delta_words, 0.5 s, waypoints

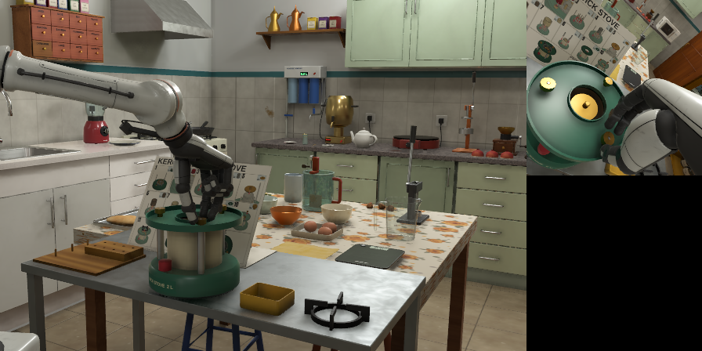R -139 281 1240, 5 100 0, 57 -3 82, 27, tips 21 42 177, 34 91 178, 9 91 178, -14 57 94, -31 56 84. Base. Camera 483, 0 15 99, 100 -1 0

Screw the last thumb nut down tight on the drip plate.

R down 2 near 1 tipaway 2 tipleft 1 close 6t501504499i500499500m500498500r500500499l500499501 B500500500
